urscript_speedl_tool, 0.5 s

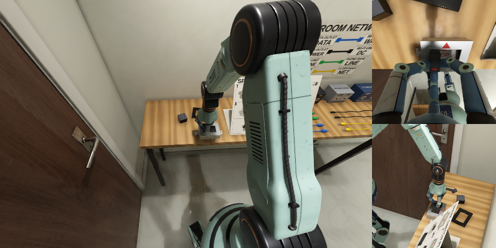R 99 647 469, 0 100 0, 89 0 -45, 21, tips 0 -17 146, 17 10 146, -16 9 146. Base. Camera 712, 0 79 61, 100 0 0

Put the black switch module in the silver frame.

speedl(in_tool([0.001, 0.001, 0.012, 0.00, 0.00, 0.00]), a=5)
rq_move(244)
set_thumb([-0.002, -0.013, 0.007])
set_index([0.016, 0.010, 0.012])
set_middle([-0.016, 0.009, 0.010])
set_base([0.000, 0.000, 0.000])
